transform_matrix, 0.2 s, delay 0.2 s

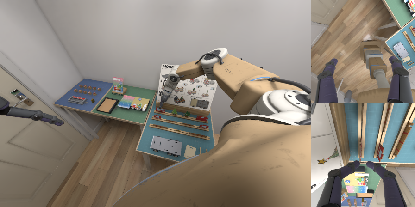R 482 -386 960, 20 17 -97, -64 76 0, 15, tips 0 -16 146, 0 16 146. L 376 161 1306, 0 0 -100, 0 -100 0, 126, tips 0 75 146, 0 -74 147. Base. Head -36 48. Camera 80 -48 1567, 54 -39 -75, -59 -81 0
right matrix: -0.738 -0.644 0.202 0.482 -0.622 0.765 0.167 -0.386 -0.262 -0.002 -0.965 0.960; gripper: 0.015; thumb: 0.000 -0.016 0.146; index: 0.000 0.016 0.146
left matrix: 1.000 0.000 -0.002 0.376 0.000 -1.000 0.001 0.161 -0.002 -0.001 -1.000 1.306; gripper: 0.126; thumb: 0.000 0.075 0.146; index: 0.000 -0.074 0.147
base: 0.000 0.000 0.000
head: -0.627 0.838

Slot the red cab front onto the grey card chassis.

right matrix: -0.738 -0.644 0.201 0.484 -0.622 0.765 0.167 -0.395 -0.262 -0.002 -0.965 0.948; index: 0.000 0.016 0.147
left matrix: 1.000 0.000 -0.001 0.376 0.000 -1.000 0.000 0.161 -0.001 0.000 -1.000 1.306
base: 0.000 0.000 0.001
head: -0.626 0.838
